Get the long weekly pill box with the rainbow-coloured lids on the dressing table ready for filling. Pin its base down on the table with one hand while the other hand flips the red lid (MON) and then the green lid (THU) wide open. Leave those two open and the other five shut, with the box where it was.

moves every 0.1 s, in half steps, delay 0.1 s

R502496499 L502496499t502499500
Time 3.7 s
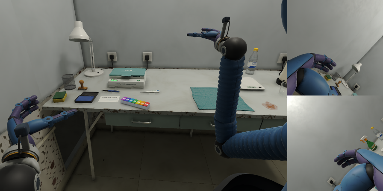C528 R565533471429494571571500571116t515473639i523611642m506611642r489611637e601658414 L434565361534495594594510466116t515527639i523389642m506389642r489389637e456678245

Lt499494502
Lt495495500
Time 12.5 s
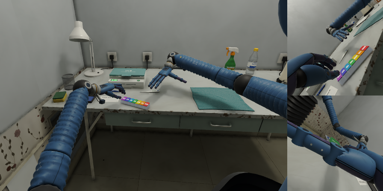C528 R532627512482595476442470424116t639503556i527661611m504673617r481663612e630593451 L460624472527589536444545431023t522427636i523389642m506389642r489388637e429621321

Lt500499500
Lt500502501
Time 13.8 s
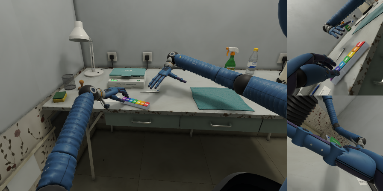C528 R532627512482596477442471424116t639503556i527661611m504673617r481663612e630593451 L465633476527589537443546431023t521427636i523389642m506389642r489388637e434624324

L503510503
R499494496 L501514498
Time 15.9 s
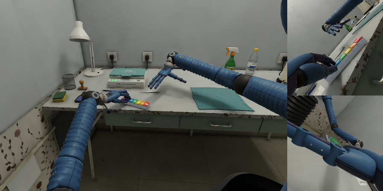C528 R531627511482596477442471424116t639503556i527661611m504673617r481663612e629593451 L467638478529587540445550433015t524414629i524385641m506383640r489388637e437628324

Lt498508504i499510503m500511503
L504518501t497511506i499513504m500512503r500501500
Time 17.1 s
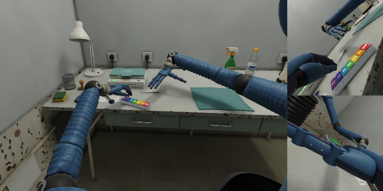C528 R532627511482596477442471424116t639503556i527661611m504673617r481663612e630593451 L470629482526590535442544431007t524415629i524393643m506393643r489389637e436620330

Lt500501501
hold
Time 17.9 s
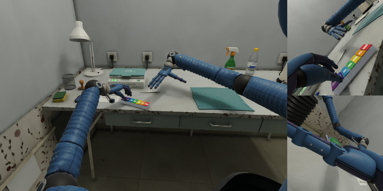C528 R532627511482596477442471424116t639503556i527661611m504673617r481663612e630593451 L470629482526590535442544431027t518445642i524402644m506406643r490405639e437619330

Lt499504500i499505499r500504499
Li499505499
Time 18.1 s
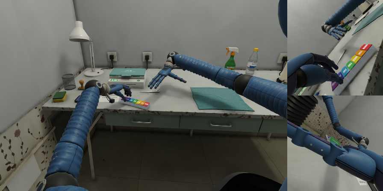C528 R532627511482596477442471424116t639503556i527661611m504673617r481663612e630593451 L470629482526590535442544431026t518449643i524405644m506411642r490409638e436619330

Lt500502500i500505499
Li500503499
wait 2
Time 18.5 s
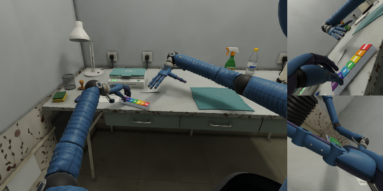C528 R532627511482596477442471424116t639503556i527661611m504673617r481663612e630593451 L470629482526590535442544431025t517451643i523411642m506411642r490410638e437619330

hold
hold
L499496498
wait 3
L502502501492500506500
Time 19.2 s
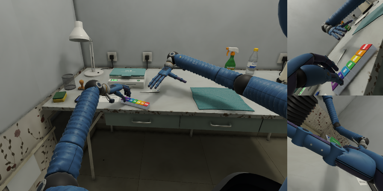C528 R532627511482596477442471424116t639503556i527661611m504673617r481663612e630593451 L470629482526590535442544431025t517451643i523411642m506411642r490410638e437619330

L503506503487500509500
L505508504491500508500
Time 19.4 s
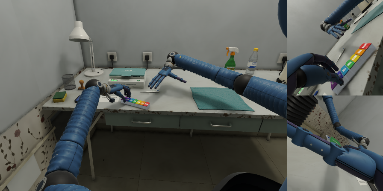C528 R532627511482596477442471424116t639503556i527661611m504673617r481663612e630593451 L470630482524592532441540430025t517451643i523411642m506411642r490410638e437618331

L503512503
L504514501
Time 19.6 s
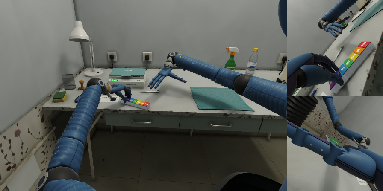C528 R532627512482596477442471424116t639503556i527661611m504673617r481663612e630593451 L470631482522593530440537429025t517451643i523411642m506411642r490410638e437616332

L502516499
L501520496m500499501
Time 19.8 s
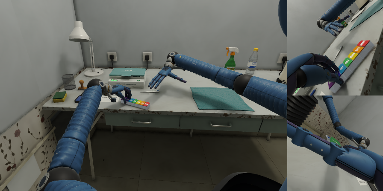C528 R532627511482596477442471424116t639503556i527661611m504673617r481663612e630593451 L470632483522593530440537429025t517451643i523411642m506411641r490410638e438617333

L501526498i500501501
L502526499i500503501m500501503
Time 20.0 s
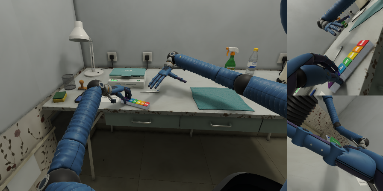C528 R532626511482596477442471424116t639503556i527661611m504673617r481663612e630593451 L470633483522592531440538429027t517451643i523409642m506410641r490410638e438618332

R498498499 L502524499495500503500i500505502m499504504
Li500507502m499506504
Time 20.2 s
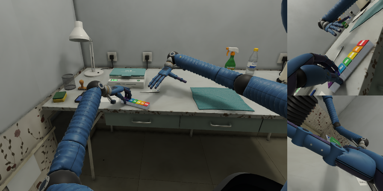C528 R532627511482596477442471424116t639503556i527661611m504673617r481663612e629593451 L470633483523592532441540430028t517451643i523409642m506409641r490410638e438619332

Li501509501m499507503
Li501510500m500507503
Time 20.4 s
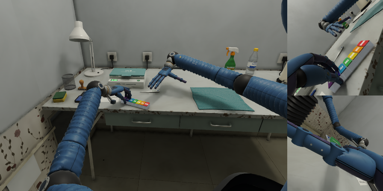C528 R532627511482596477442471424116t639503556i527661611m504673617r481663612e629593451 L470633483524591533441541430026t517451643i523410643m506410643r490410638e438619332

Lt501495499i501507499m500505501
Li501505499
L502526499t501493499i501503499
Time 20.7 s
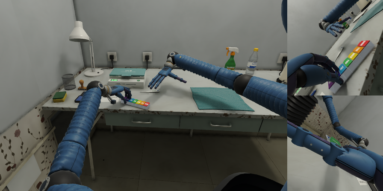C528 R532627511482596477442471424116t639503556i527661611m504673617r481663612e629593451 L470633483524591533441541430024t518450643i523411643m506411642r490410638e438619332

Lt501491498i500504498m500504501
R501496498 L502524499t501489497
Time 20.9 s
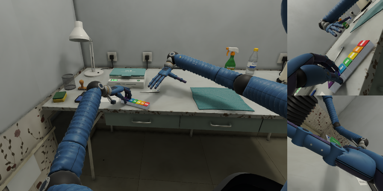C528 R532627511482596477442471424116t639503556i527661611m504673617r481663612e629593451 L470633483524591533441541430024t518449643i523410642m506410642r490410638e438619332

Lt501487496i499506499m499506502
R501496498 Lt501487496i499506501m499508503
Lt501489497i498506503m499507504
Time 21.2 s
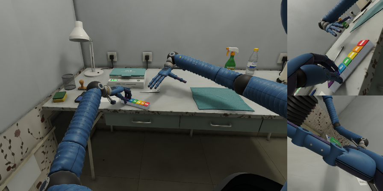C528 R532627511482596477442471424116t639503556i527661611m504673617r481663612e629593451 L470633483524591533441540430023t518447642i524410641m506408641r490410638e438619332

hold
Lt501500500i500502500m500503500
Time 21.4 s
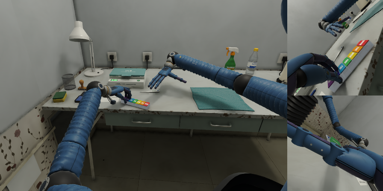C528 R532627511482596477442471424116t639503556i527661611m504673617r481663612e629593451 L470633483524591533441541430022t518446642i523410642m506408642r490410638e438619332

Lt501501501i500503500m501506499
Lt502501501i501505499m501508498
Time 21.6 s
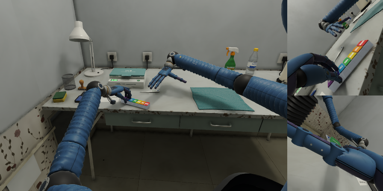C528 R532627511482596477442471424116t639503556i527661611m504673617r481663612e629593451 L470633483524591533441541430022t518446642i523409643m505408643r490410638e438619332

Li500505500m501509499
R499498498 Lt501496499i500506501m501511500
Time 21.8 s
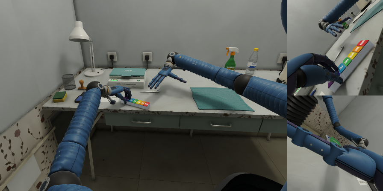C528 R532627511482596477442471424116t639503556i527661611m504673617r481663612e629593451 L470633483524591533441541430024t518448643i523410641m506409641r490410638e438619332

R500512494 Lt501493498i499506503m501509502
R500530492
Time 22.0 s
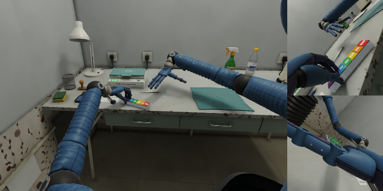C528 R532627511482596477442471424116t639503556i527661611m504673617r481663612e629593451 L470633483524591533441540430024t519449643i524411641m506410641r490410638e438619332

R502550488500502500500
R500564485
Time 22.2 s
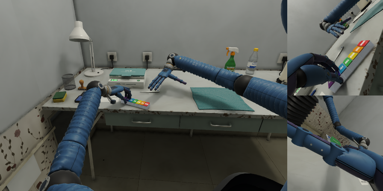C528 R532629511482596477442471424116t639503556i527661611m504673617r481663612e630595451 L470633483524591533441540430023t519448643i524411642m506410642r490410638e438619332

R496570478500502500500
R489562474
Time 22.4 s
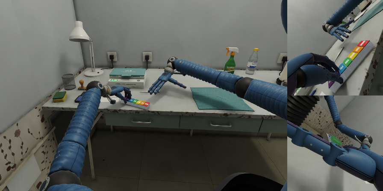C528 R532637509482596477441471425116t639503556i527661611m504673617r481663612e631598450 L470633483524591533441541430023t519448643i524411643m506410643r490410638e438619332

R487544473
R487526475
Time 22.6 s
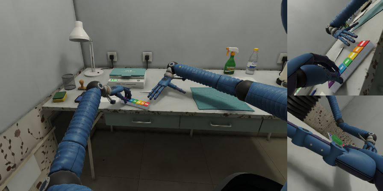C528 R531644507482596477441471425116t639503556i527661611m504673617r481663612e632601449 L470633483524591533441541430023t519448643i524411643m506410643r490410638e438619332

R489510480
R493502488
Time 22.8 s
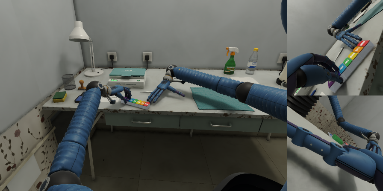C528 R529648504482596477441471425116t639503556i527661611m504673617r481663612e633603448 L470633483524591533441541430023t519448643i524411643m506410643r490410638e438619332

R496496493
R497492495
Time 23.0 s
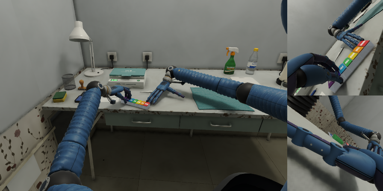C528 R529648503482596477441471425116t639503556i527661611m504673617r481663612e633604448 L470633483524591533441541430023t519448643i524411643m506410643r490410638e438619332

R497488495
R499480496m501501498
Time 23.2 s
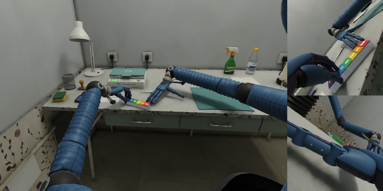C528 R528648503482596477441471425116t639503556i527661611m504671619r481663612e634604448 L470633483524591533441541430023t519448643i524411643m506410643r490410638e438619332

R497474495m501504496
R496468493m502506493
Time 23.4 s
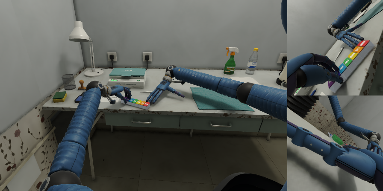C528 R528647502482596477441471425116t639503556i527661611m504670620r481663612e634603448 L470633483524591533441541430023t519448643i524411643m506410643r490410638e438619332

R491466487m502507492
R489464480m500501499
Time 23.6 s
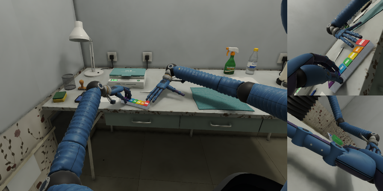C528 R528644502482596477441471425116t639503556i527661611m505674616r481663612e634602448 L470633483524591533441541430023t519448643i524411643m506410643r490410638e438619332

R482468470m499498503
R478474462m499497504
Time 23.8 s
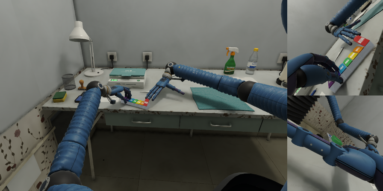C528 R527641501482596477441471425116t639503556i527661611m506676613r481663612e635601449 L470633483524591533441541430023t519448643i524411643m506410643r490410638e438619332

R478482460
R480488463
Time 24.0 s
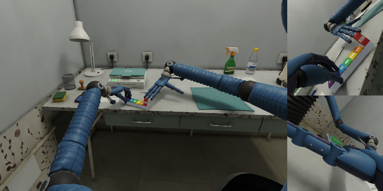C528 R525638496482596477441471425116t639503556i527661611m505674616r481663612e636601449 L470633483524591533441541430023t519448643i524411643m506410643r490410638e438619332

R483494468
R485498475
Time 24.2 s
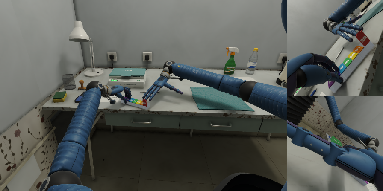C528 R522637492482596477441471425116t639503556i527661611m505673617r481663612e637602448 L470633483524591533441541430023t519448643i524411643m506410643r490410638e438619332

R491500483
R496498493
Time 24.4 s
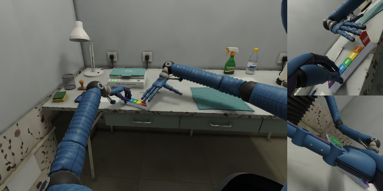C528 R521637490482596477441471425116t639503556i527661611m505673617r481663612e637602448 L470633483524591533441541430023t519448643i524411643m506410643r490410638e438619332

R506492508
R515484525
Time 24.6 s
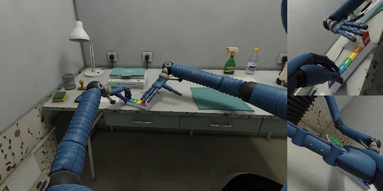C528 R520637489482596477441471425116t639503556i527661611m505673617r481663612e637602448 L470633483524591533441541430023t519448643i524411643m506410643r490410638e438619332

R525484543
R529490557
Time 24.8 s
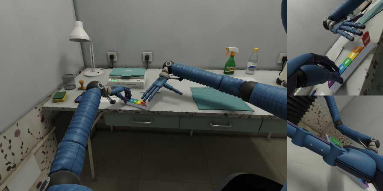C528 R522635491482596477441471425116t639503556i527661611m505673617r481663612e637601448 L470633483524591533441541430023t519448643i524411643m506410643r490410638e438619332

R516500565
R498510568
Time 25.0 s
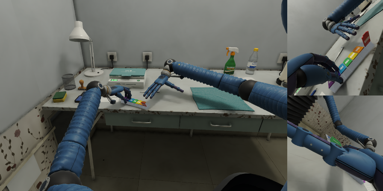C528 R525634497481596477441470425116t639503556i527661611m505673617r481663612e636600449 L470633483524591533441541430023t519448643i524411643m506410643r490410638e438619332

R477514564
R467516561 L502526499
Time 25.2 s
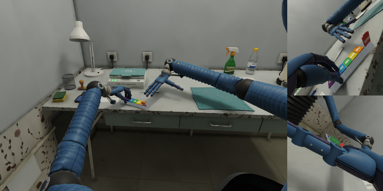C528 R525636505481595476441470425116t639503556i527661611m505673617r481663612e630599450 L470633483524591533441541430023t519448643i524411643m506410643r490410638e438619332

R460516551
R461514539
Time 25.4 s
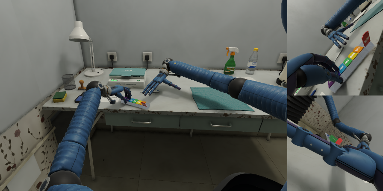C528 R522638511481595476441470425116t639503556i527661611m505673617r481663612e620597451 L470633483524591533441541430023t519448643i524411643m506410643r490410638e438619332

R467510526
R476506518 L504526499
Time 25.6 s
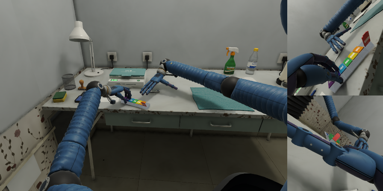C528 R519639515481595476441470425116t639503556i527661611m505673617r481663612e611596451 L470633483524591533441541430023t519448643i524411643m506410643r490410638e438619332

R487502509
hold
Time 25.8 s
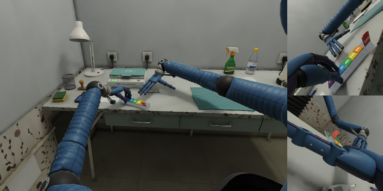C528 R516641518482595476441470425116t639503556i527661611m505673617r481663612e605594451 L470633483524591533441541430023t519448643i524411643m506410643r490410638e438619332

hold
hold
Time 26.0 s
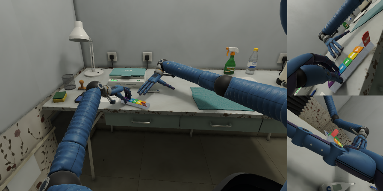C528 R515641519482596477441470425116t639503556i527661611m505673617r481663612e604594451 L470633483524591533441541430023t519448642i524411643m506410643r490410638e438619332

hold
R499498496
R497508491
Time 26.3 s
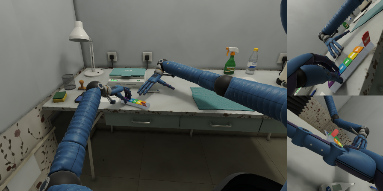C528 R515641519482596477441471425116t639503556i527661611m505673617r481663612e604594451 L470633483524591533441541430023t519448642i524411643m506410643r490410638e438619332

R489528482
R487538475
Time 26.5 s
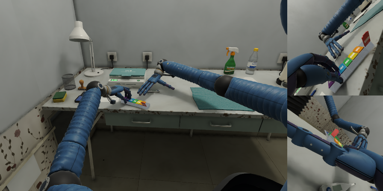C528 R515641519482596477441471425116t639503556i527661611m505673617r481663612e604594451 L470633483524591533441541430023t519448642i524411643m506410643r490410638e438619332

R487532473
R490514478 L502526499
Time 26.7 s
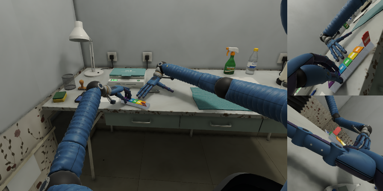C528 R513646516482596477441471425116t639503556i527661611m505673617r481663612e605597450 L470633483524591533441541430023t519448642i524411643m506410643r490410638e438619332

R491506483
R495500490
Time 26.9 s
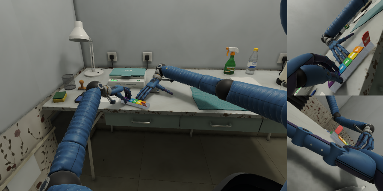C528 R512648514482596477441471425116t639503556i527661611m505673617r481663612e607599450 L470633483524591533441541430023t519448642i524411643m506410643r490410638e438619332

R495496494
R497488495m499499500
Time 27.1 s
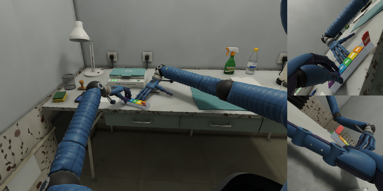C528 R512649513482596477441471425116t639503556i527661611m505673617r481663612e607600450 L470633483524591533441541430023t519448642i524411643m506410643r490410638e438619332

R499482496m499500499 L504526499
R499476496m499502497
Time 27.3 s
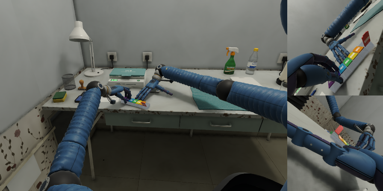C528 R511648512482596477441471425116t639503556i527661611m505671619r481663612e607600450 L470633483524591533441541430023t519448642i524411643m506410643r490410638e438619332

R497472495m499503496
R495468490m500505494
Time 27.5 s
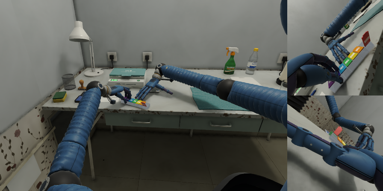C528 R512647512482596477441471425116t639503556i527661611m504671618r481663612e608599450 L470633483524591533441541430023t519448642i524411643m506410643r490410638e438619332

R493466481m501505495
R490468472m501500501
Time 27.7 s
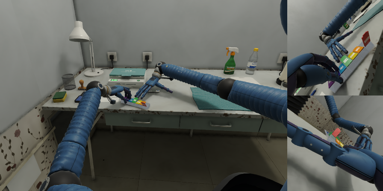C528 R511643512482596477441471425116t639503556i527661611m503674615r481663612e609598450 L470633483524591533441541430023t519448642i524411643m506410643r490410638e438619332

R484472462m500497503
R482478457m500497504
